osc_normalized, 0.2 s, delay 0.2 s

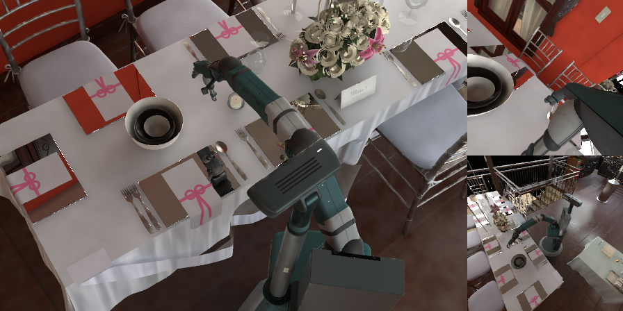R 583 487 188, 0 0 -100, 75 66 0, 96, tips 15 -12 122, 21 101 126, 4 106 125. Camera -721 308 1999, 50 2 -86, 12 -99 4

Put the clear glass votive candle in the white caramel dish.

[0.127, -0.206, -0.165, 0.010, 0.002, -0.085, -1.00, 0.000, 0.000, 0.000, 0.000, 0.000, 0.000, 0.000, 0.000, 0.000]
